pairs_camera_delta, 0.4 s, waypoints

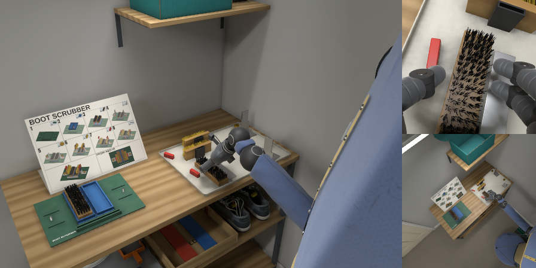R 38 123 1435, -36 42 83, 68 -49 54, 58, tips 0 -41 176, 15 39 178, -15 40 178. Base. Camera 901, 1 -86 -52

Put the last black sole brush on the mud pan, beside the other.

position x=+0 y=+2 z=+1 rotation rx=+0.2 ry=+0.1 rz=+0.0 grip=-1 thumb thumb_x=+0 thumb_y=+0 thumb_z=+0 index index_x=+0 index_y=+0 index_z=+0 middle middle_x=+0 middle_y=+0 middle_z=+0 | base forward=+0 left=+0 turn_left=+0.0
